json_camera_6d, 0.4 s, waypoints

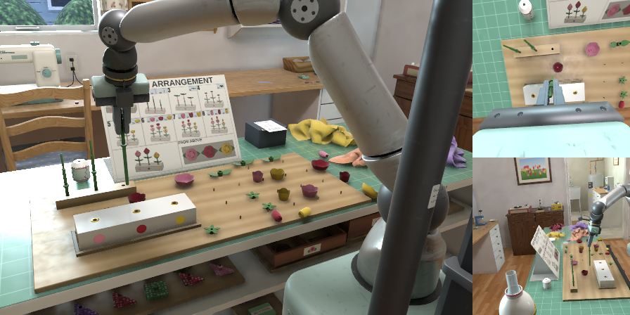R -258 -67 882, -15 79 59, 89 -15 43, 7. Camera 526, 3 -92 -39
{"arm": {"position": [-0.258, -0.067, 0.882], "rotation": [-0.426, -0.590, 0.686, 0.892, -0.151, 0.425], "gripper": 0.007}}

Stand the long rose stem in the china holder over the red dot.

{"arm": {"position": [-0.228, -0.031, 0.824], "rotation": [-0.426, -0.587, 0.688, 0.893, -0.151, 0.424], "gripper": 0.005}}
